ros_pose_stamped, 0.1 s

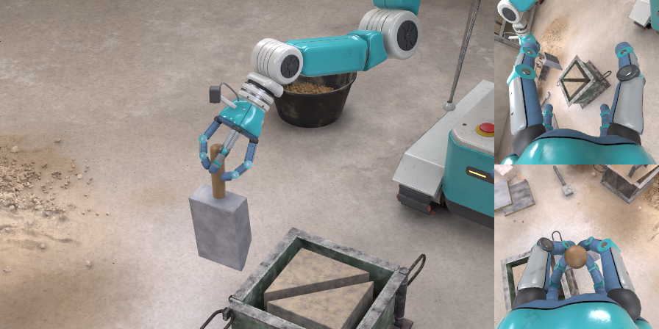R 718 -316 351, 73 -10 -68, -60 -56 -57, 20, tips 0 -12 120, 12 0 119, 0 22 122, -22 0 122. L 474 112 412, 6 -88 -47, -100 -1 -9, 126, tips 0 73 123, 73 0 123, 0 -73 123, -73 0 123. Camera 1572 462 1168, -63 -52 -58, -62 79 -3
right_pose: {position: {x: 0.7177, y: -0.3159, z: 0.3507}, orientation: {x: -0.801, y: 0.446, z: -0.373, w: 0.146}}
right_gripper: {position: 0.0205}
right_thumb: {thumb_x: 0.0000, thumb_y: -0.0119, thumb_z: 0.1196}
right_index: {index_x: 0.0116, index_y: 0.0000, index_z: 0.1193}
right_middle: {middle_x: 0.0000, middle_y: 0.0220, middle_z: 0.1218}
right_ring: {ring_x: -0.0222, ring_y: 0.0000, ring_z: 0.1219}
left_pose: {position: {x: 0.4736, y: 0.1121, z: 0.4121}, orientation: {x: 0.595, y: -0.619, z: 0.392, w: 0.330}}
left_gripper: {position: 0.1261}
left_thumb: {thumb_x: 0.0000, thumb_y: 0.0727, thumb_z: 0.1231}
left_index: {index_x: 0.0728, index_y: 0.0000, index_z: 0.1231}
left_middle: {middle_x: 0.0000, middle_y: -0.0728, middle_z: 0.1231}
left_ring: {ring_x: -0.0728, ring_y: 0.0000, ring_z: 0.1231}

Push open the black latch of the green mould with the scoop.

right_pose: {position: {x: 0.7269, y: -0.3111, z: 0.3450}, orientation: {x: -0.798, y: 0.445, z: -0.377, w: 0.150}}
right_gripper: {position: 0.0053}
right_thumb: {thumb_x: -0.0020, thumb_y: -0.0070, thumb_z: 0.1166}
right_index: {index_x: 0.0026, index_y: 0.0110, index_z: 0.1143}
right_middle: {middle_x: -0.0080, middle_y: -0.0140, middle_z: 0.0948}
right_ring: {ring_x: 0.0138, ring_y: 0.0090, ring_z: 0.0950}
left_pose: {position: {x: 0.4734, y: 0.1121, z: 0.4123}, orientation: {x: 0.594, y: -0.620, z: 0.392, w: 0.330}}
